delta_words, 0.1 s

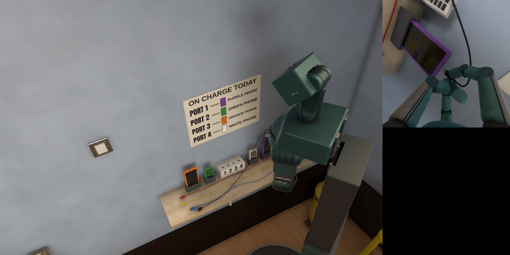R 316 1103 1163, -35 50 79, -28 -86 42, 23, tips 0 29 105, 14 8 138, -12 7 137. Base. Camera 1285, -8 65 76, 99 12 0

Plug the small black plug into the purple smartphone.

R down 1 tipnear 2 tipright 1 close 15t500500499i490494493m509494494
